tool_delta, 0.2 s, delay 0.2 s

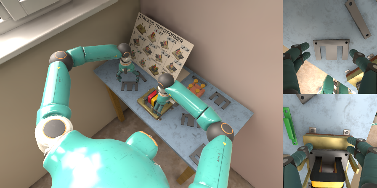R 72 863 463, 0 100 -1, -66 -1 -75, 77, tips 0 -48 146, 12 46 147, -12 47 147. L -127 863 664, -2 100 -1, 99 2 -13, 90, tips 0 54 146, 12 -53 147, -12 -53 147. Base. Camera 916, -5 84 54, 100 6 0

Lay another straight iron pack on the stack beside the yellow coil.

R526476486497499518498t500500500i500499500m500500500 L500500500500500500501t500500500i500500500m500500500 B500500500
